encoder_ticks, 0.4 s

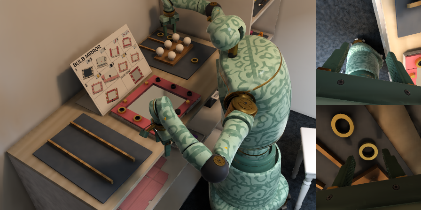R joints 115 82 -101 58 -121 107 -1, 445 -690 833, 0 1 -100, -83 -55 0, 52. L joints 121 73 -87 127 147 -125 -52, 425 314 930, 1 0 -100, 49 -87 1, 72. Torso joints 171. Base. Camera 322 1254 2029, 9 -73 -68, -100 -7 -5
3356,2985,896,2712,674,3261,2031,52,3426,2880,1061,3497,3716,631,1461,72,171,0,0,2048

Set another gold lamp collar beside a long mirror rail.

3299,2987,895,2718,735,3180,2070,52,3426,2880,1061,3497,3716,631,1461,72,171,0,0,2048
